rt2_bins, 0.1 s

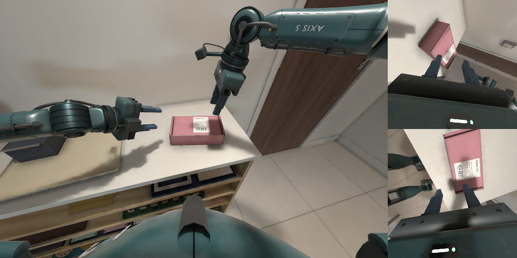R 478 -69 194, 2 22 -97, 100 4 3, 50. L 463 130 153, 63 -60 -49, 34 -34 87, 50. Base. Head 0 43. Camera 112 0 433, 73 0 -68, 0 -100 0

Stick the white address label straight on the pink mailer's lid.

1 128 128 128 128 128 128 140 128 128 128 128 128 128 140 128 128 128 128 128
